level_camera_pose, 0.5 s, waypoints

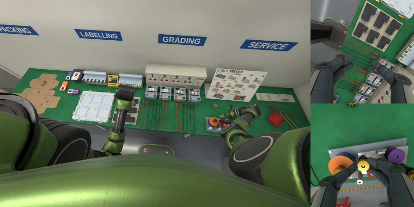R 569 920 283, 0 100 0, 99 0 -16, 18, tips 0 -18 145, 12 19 146, -12 17 146. L -161 700 347, 0 100 0, -28 0 96, 38, tips 0 28 145, 12 -27 147, -12 -27 147. Base. Camera 1010, 0 91 42, 100 0 0
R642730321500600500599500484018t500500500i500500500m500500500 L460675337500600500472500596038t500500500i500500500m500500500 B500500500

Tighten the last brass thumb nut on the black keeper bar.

R643730321500600500572500430003t500521490i500486495m500483493 L460675337500600500472500596037
